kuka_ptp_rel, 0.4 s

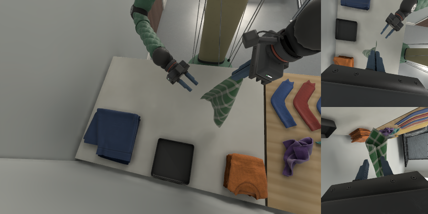R joints 6 38 -21 119 77 -39 -39, 679 -143 225, 51 82 -27, -85 53 0, 34. L joints 114 30 -115 102 123 -55 143, 760 -19 472, -4 -40 -92, -100 9 0, 2. Torso joints 858. Base. Camera 1038 -136 881, -32 -19 -93, -21 97 -13

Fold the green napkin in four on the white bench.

R: PTP_REL {A1 5.94, A2 -0.49, A3 -1.46, A4 -7.31, A5 15.73, A6 -8.73, A7 -15.02}
R: GRIP(31.1)
L: PTP_REL {A1 0.04, A2 0.04, A3 -0.02, A4 0.11, A5 -0.04, A6 0.05, A7 0.06}
L: GRIP(0.2)
